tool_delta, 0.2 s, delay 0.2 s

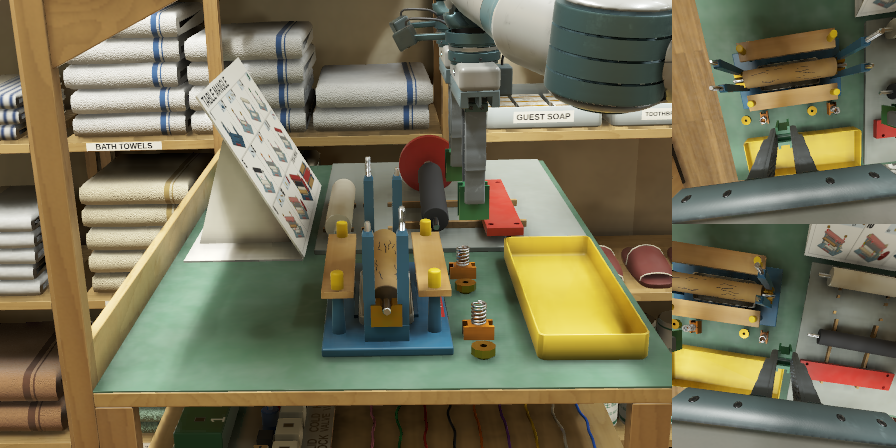R 170 335 1351, 0 100 0, 4 0 100, 22. L 163 330 1141, 0 100 0, 3 0 100, 22. Base. Camera 504, -1 31 95, 100 4 0

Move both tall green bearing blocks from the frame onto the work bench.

R500500599500500500478 L500500602500500500478 B500500500
